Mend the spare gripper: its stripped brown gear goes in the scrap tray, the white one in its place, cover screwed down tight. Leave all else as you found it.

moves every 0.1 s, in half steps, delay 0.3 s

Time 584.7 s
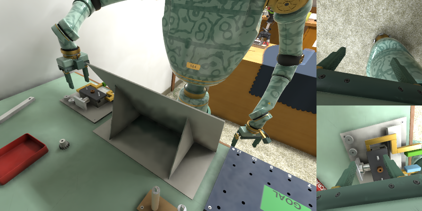C537 R426599412499600500557501582066e430524481 L628676392500600500400500495110e656565427

R502500500
hold
hold
hold
R500518500500500500504
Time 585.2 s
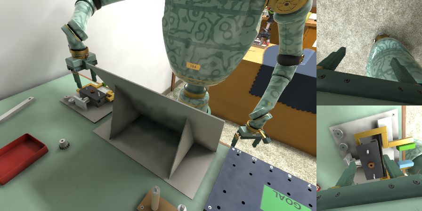C537 R430599413500600500557500582066e430524482 L628676392500600500400500495110e656565427

R500536500
R500542500
R500538502
R500522500
hold
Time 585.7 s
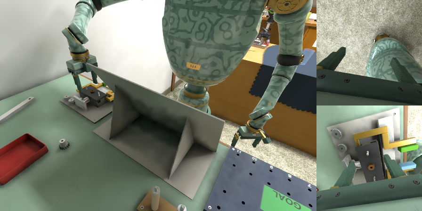C537 R430604412500600500557500582070e430527480 L628676392500600500400500495110e656565427

hold
hold
R502500502500500500460
R502500502500500500460
R500500500500500500460
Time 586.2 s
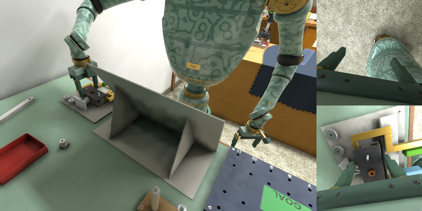C537 R430608412500600500557500582070e431528480 L628676392500600500400500495110e656565427

R500500500500500500490
R500494500500500500490
R500484500500500500490
R500478500
R500476500
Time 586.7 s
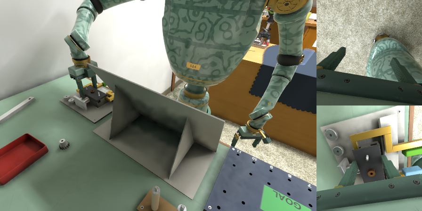C537 R430608413500600500557500582057e431528480 L628676392500600500400500495110e656565427

R500474500
R500472500
R498472498
R495472492
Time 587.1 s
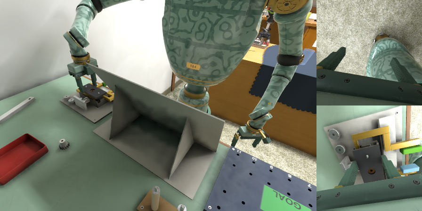C537 R430604413500600500557500582057e430526481 L628676392500600500400500495110e656565427

R484476477
R471488460e496510466
R454498441
R439500421
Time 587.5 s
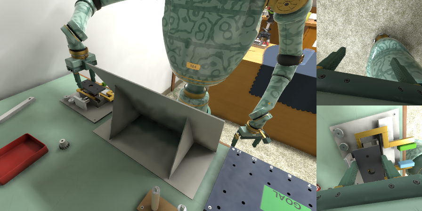C537 R430599412500600500557500582057e430524481 L628676392500600500400500495110e656565427

R432500411
R432500411
R439508421
R450520436
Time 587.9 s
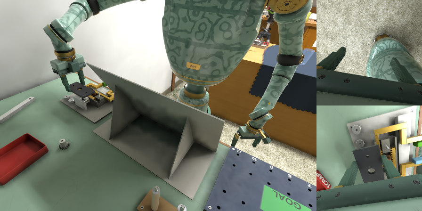C537 R420598400501600501557499582057e429529469 L628676392500600500400500495110e656565427

R467542458
R481564479
R493570491
R498562498
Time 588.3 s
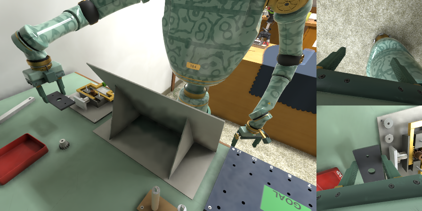C537 R407600383501600501557499582057e433534449 L628676392500600500400500495110e656565427

R500550502
R500538502
R500524502
hold
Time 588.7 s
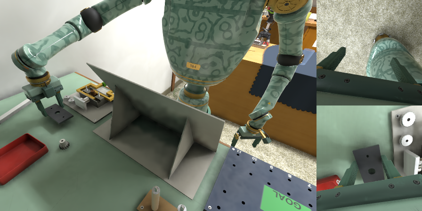C537 R404613380501600500557499582057e438539440 L628676392500600500400500495110e656565427

hold
hold
R500498500500500500510
R500494500
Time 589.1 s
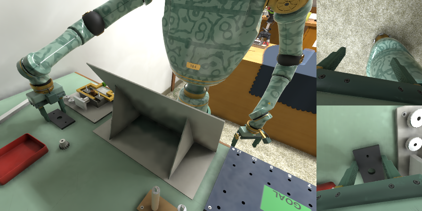C537 R404619380500600500557500582057e440542439 L628676392500600500400500495110e656565427

R500480500
R502464500
R502442502
R504426504
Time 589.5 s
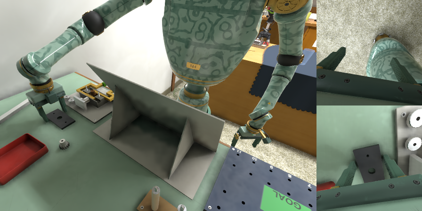C537 R404618380500600500557500582067e439541439 L628676392500600500400500495110e656565427

R515428515
R530442530
R547466545
R558486556500500498500e481480575
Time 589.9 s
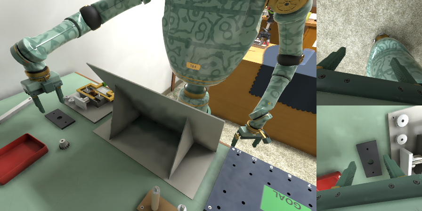C537 R405605380499600500557501582067e436538444 L628676392500600500400500495110e656565427

R571498567
R579502576
R581504576
R575502570
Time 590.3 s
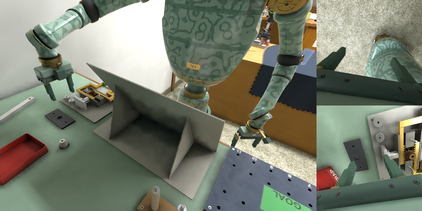C537 R416599391499600499557501582067e431533458 L628676392500600500400500495110e656565427

R556502554
R537502537
R521502520
hold
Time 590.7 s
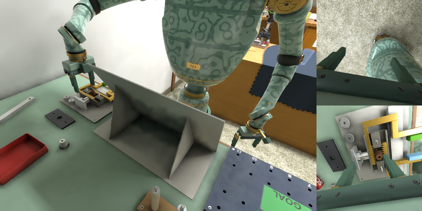C537 R432599406499600499557501582067e430528475 L628676392500600500400500495110e656565427

hold
hold
R500518500500500500462
R498534500
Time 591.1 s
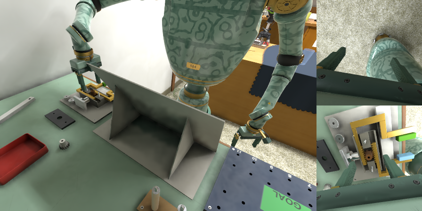C537 R436599409500600500557500582067e430526479 L628676392500600500400500495110e656565427

R498542500
R500538500
R502522500
R500506500
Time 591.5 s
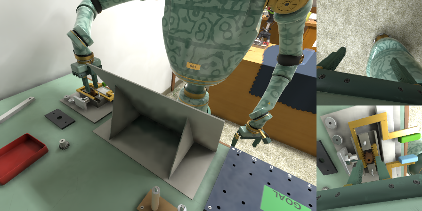C537 R436604409500600500557500582029e430528478 L628676392500600500400500495110e656565427

hold
hold
R500498500500500500471
hold
hold
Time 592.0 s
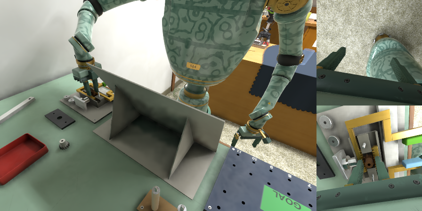C537 R436608409500600500557500582029e431530477 L628676392500600500400500495110e656565427

hold
R500498500
R500486500
R500472500
R500460502
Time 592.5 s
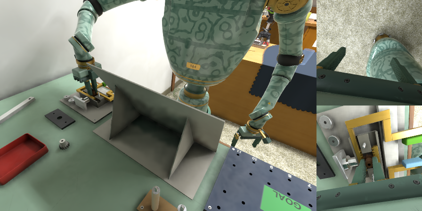C537 R436608409500600500557500582017e431530477 L628676392500600500400500495110e656565427

R500454500
R490452493
R479454484
R466468477
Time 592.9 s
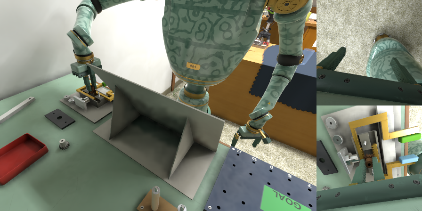C537 R435602409500600500557501582017e430528478 L628676392500600500400500495110e656565427

R454484471
R445494462
R435498455
R418502446
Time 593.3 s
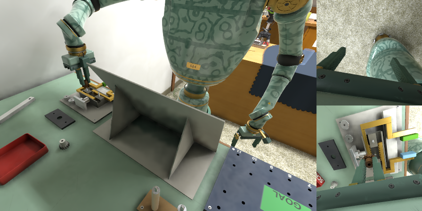C537 R428594404500600500557500582017e429525475 L628676392500600500400500495110e656565427

R406506437
R414516444
R431528455
R456538473
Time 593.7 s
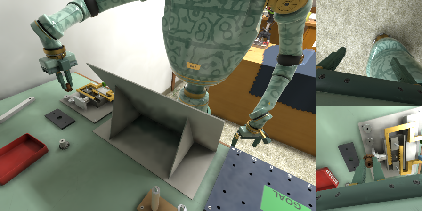C537 R411594393501600500557499582017e430530462 L628676392500600500400500495110e656565427

R477538486
R490524495
hold
R500500500
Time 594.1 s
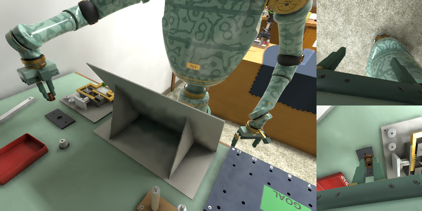C537 R401600387501600500557499582017e432534451 L628676392500600500400500495110e656565427

hold
B501500501
B504498506
R500500500 B511493517
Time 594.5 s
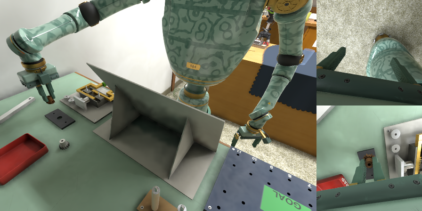C537 R400602386500600500557500582017e433535449 L628676392500600500400500495110e656565427

B518489528
B524486536
B528484542
B529484546
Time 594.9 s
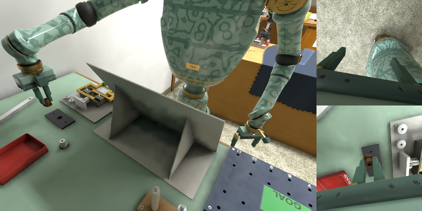C537 R400602379500600499554501584017e431535445 L627676393500600500400500492110e654565428

B529484545
B526485540
B521487533
B515491523
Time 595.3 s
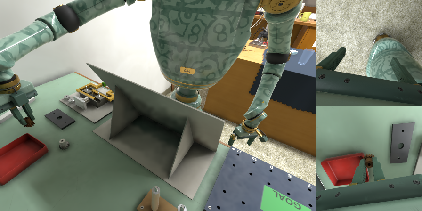C537 R398603350500600500543500590017e421535421 L622676393500600500402500479110e645565432

B508496512
hold
hold
hold
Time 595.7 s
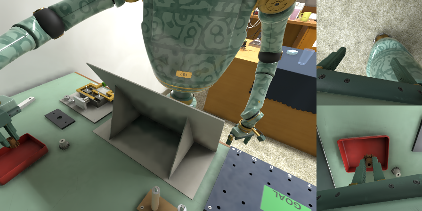C537 R399603331500600500535500594017e416535402 L618676393500600500404500471110e637565435

hold
hold
hold
R502516504
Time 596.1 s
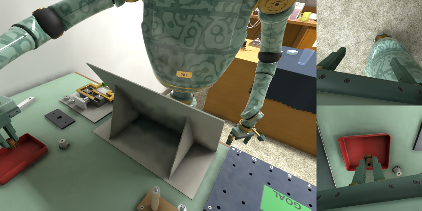C537 R399602331500600500535500594017e415535400 L618676393500600500404500471110e637565435

R502534506
R502544506
R502546504
R502538502
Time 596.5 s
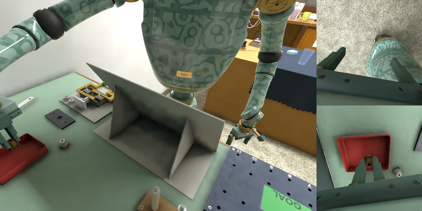C537 R400605331500600500535500594017e416536400 L618676393500600500404500471110e637565435

R500526502
R500512500
R500504500
hold
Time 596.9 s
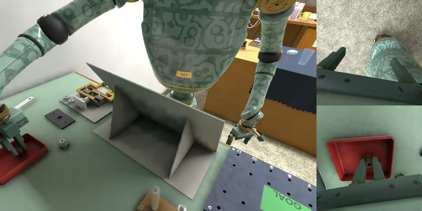C537 R400614332500600500535500594017e419540399 L618676393500600500404500471110e637565435

hold
R500498502500500500519
R500494502
R500480500
R504464500500498500500
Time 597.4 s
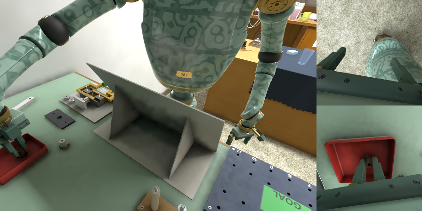C537 R400615332500600500535500594017e419540399 L618676393500600500404500471110e637565435

R520452507500490500500
R537448515500480500500
R557464522502470500500
R568484527502464498500
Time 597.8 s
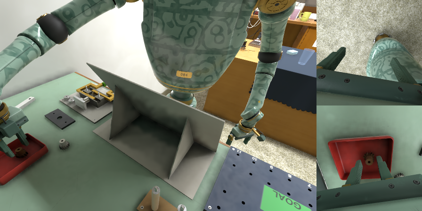C537 R401610332500600499534501594036e416538402 L618676393500600500404500471110e637565435

R570500527502464498500
R568508525500464498500
R564516525500466498500
R559524522502470500500
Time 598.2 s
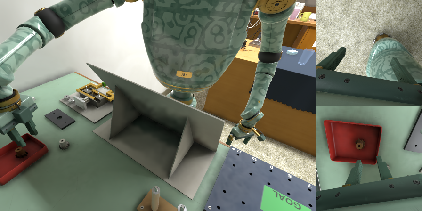C537 R411603336499600500515500599036e413536407 L618676393500600500404500471110e637565435

R545530517502478500500
R527528510500486498500
R512518505500494498500
R502506502500498500500
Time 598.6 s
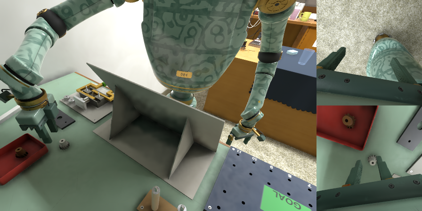C537 R425606341499600500490500600036e413538411 L618676393500600500404500471110e637565435

hold
hold
R502510500
R502520500
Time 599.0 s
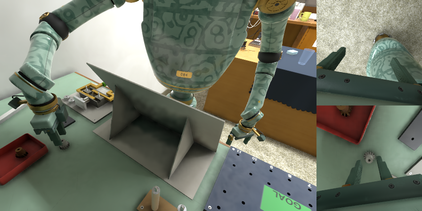C537 R428611343500600500484500599036e414540411 L618676393500600500404500471110e637565435

R502524502
R500520502
R500512500
hold
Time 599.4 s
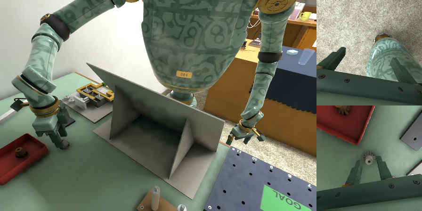C537 R429613343500600500484500599036e414541411 L618676393500600500404500471110e637565435

hold
hold
R500498502500500500464
hold
R500500500
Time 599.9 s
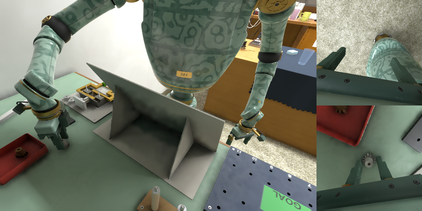C537 R429616343500600500484500599036e415542411 L618676393500600500404500471110e637565435

hold
R500488500
R500468500
R500440500
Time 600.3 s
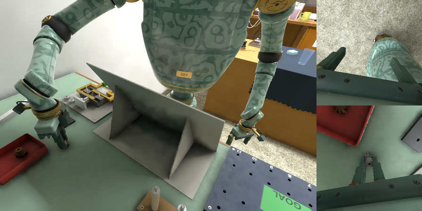C537 R429616343500600500484500599017e415542411 L618676393500600500404500471110e637565435

R500412500
R500410500
R500430500
R500456500
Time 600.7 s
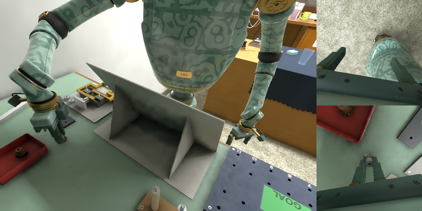C537 R429606343500600500484500599017e413539412 L618676393500600500404500471110e637565435

hold
R500496500
hold
hold
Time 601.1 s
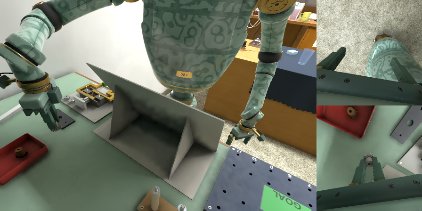C537 R429593343500600500484500599017e410533412 L618676393500600500404500471110e637565435

B498502496
B490507485
B479513471
B471519458
B466523450
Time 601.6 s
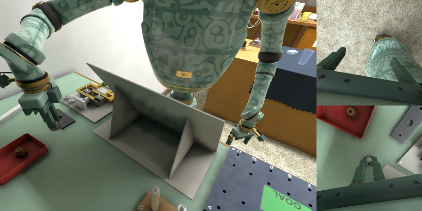C537 R428593343500600500484500599017e410532413 L618676393500600500404500471110e637565435

B465524449
B468522453
B474518463
B483511477
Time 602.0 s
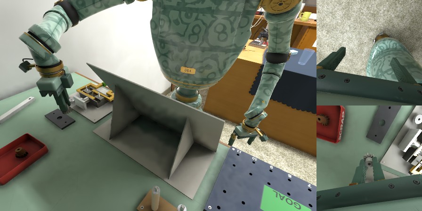C537 R429593367500600500496500600017e419532437 L624676394500600500402500482110e647565433

hold
hold
hold
hold
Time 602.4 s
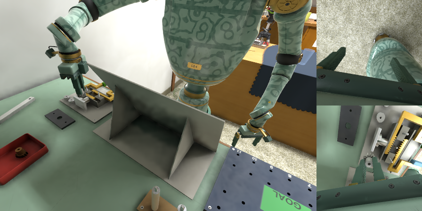C537 R434593388500600500507500600017e431532460 L630676394500600500400500493110e657565430

hold
hold
hold
R503500518500508500500
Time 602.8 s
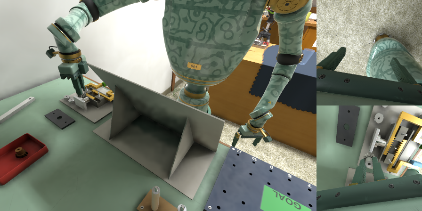C537 R433593389500600500507500600017e431532460 L630676394500600500400500493110e657565430

R505500538500518500500
R506502561500528500500
R507506575500534498500
R507512571500532498500
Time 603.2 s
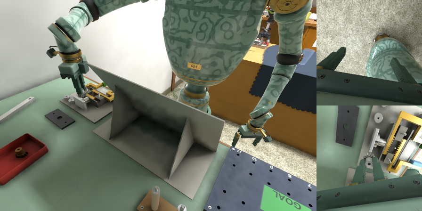C537 R433593390500600500509500600017e431532461 L629676394500600500400500493110e657565430

R506518557500526498500
R504528534500516500500
R501532516500508500500
R500520506
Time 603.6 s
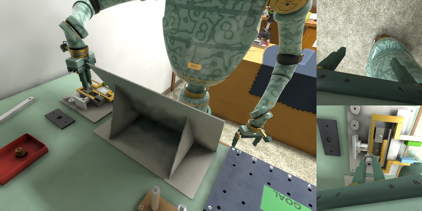C537 R435595404500600500531500595017e429526474 L629676394500600500400500493110e657565430

R500506502
hold
hold
hold
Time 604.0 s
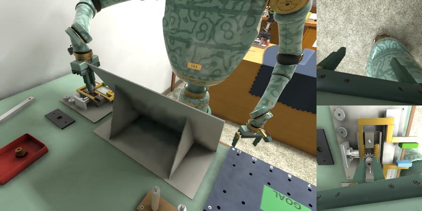C537 R435600409500600500539500592017e430526478 L629676394500600500400500493110e657565430

R500500500
R502504500
R502508500
R500510500
R500512502
R502512502
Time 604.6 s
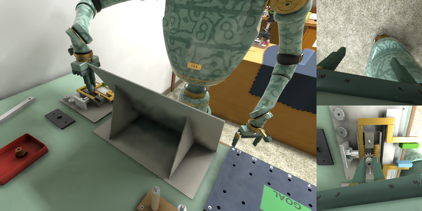C537 R436601409500600500539500592017e430526478 L629676394500600500400500493110e657565430

R502510500
R500510500
R500510500
R500510500
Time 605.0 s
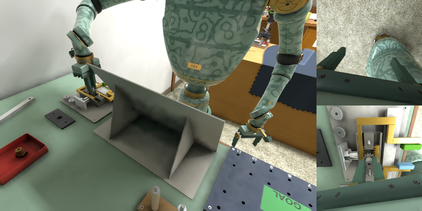C537 R436604409500600500539500592017e430528477 L629676394500600500400500493110e657565430

R500510500
R500510500
R500510500
R500510500
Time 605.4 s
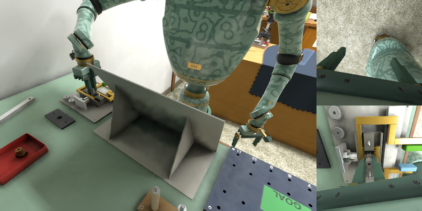C537 R436606409500600500539500592017e431528477 L629676394500600500400500493110e657565430

R500510500
R500500500
hold
hold
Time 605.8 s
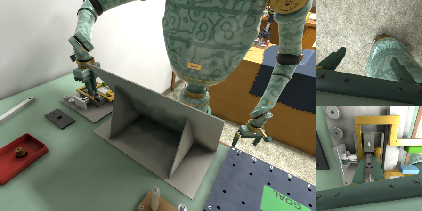C537 R436608409500600500539500592017e431530477 L630676394500600500400500493110e657565430

hold
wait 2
R500498502500500500540
R500494502500500500540
R500478500500500500540
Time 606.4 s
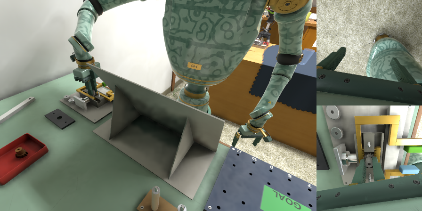C537 R436608409500600500539500592017e431530477 L629676394500600500400500493110e657565430

R498462496500502500514
R485460483500504500500
R466468468500508500500
R446482448502514500500
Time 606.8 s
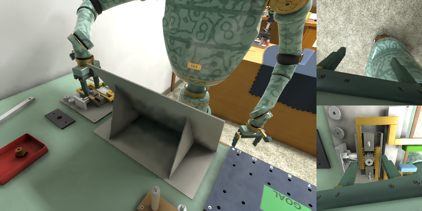C537 R435604409500600500539500592069e430528477 L629676394500600500400500493110e657565430

R429494433500518500500
R417504422500520500500
R414514420500520502500
R425540428500514502500
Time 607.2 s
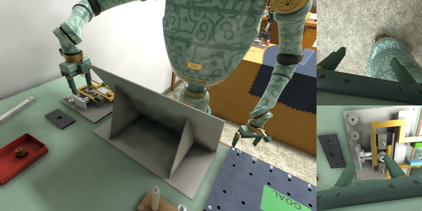C537 R426599400500600500546500589069e430529472 L630676394500600500400500493110e657565430

R438564441500508502500
R457564461
R474548476
R487526489
